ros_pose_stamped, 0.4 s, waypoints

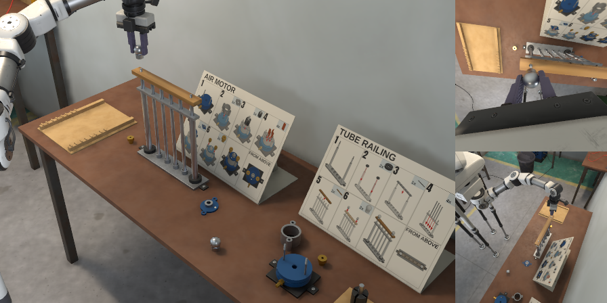R 821 152 394, 1 0 -100, 33 -94 1, 31. Base. Camera -102 -1143 1117, 58 57 -58, 70 -72 0
pose: {position: {x: 0.8207, y: 0.1524, z: 0.3944}, orientation: {x: 0.986, y: 0.168, z: 0.002, w: 0.003}}
gripper: {position: 0.0309}
base: {forward: 0.0000, left: 0.0000, turn_left: 0.000}

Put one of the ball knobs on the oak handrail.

pose: {position: {x: 0.8205, y: 0.1520, z: 0.3697}, orientation: {x: 0.986, y: 0.168, z: 0.002, w: 0.003}}
gripper: {position: 0.0184}
base: {forward: 0.0000, left: -0.0006, turn_left: 0.000}
